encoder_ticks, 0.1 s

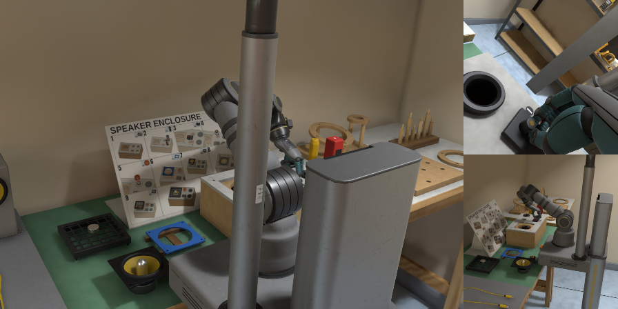R joints -3 55 -61 85 15 87 121, 319 -295 143, -1 -1 -100, -100 -1 1, 0, tips 13 36 101, 19 48 103, 5 48 103. Torso joints 578. Base. Camera -610 590 729, 75 -54 -38, -57 -82 5
2018,2673,1358,3018,2220,3037,3428,0,13,36,101,19,48,103,5,48,103,578,0,0,2048

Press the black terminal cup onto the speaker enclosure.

2029,2689,1374,3011,2236,3024,3428,12,13,26,104,20,51,105,5,51,105,576,0,0,2048
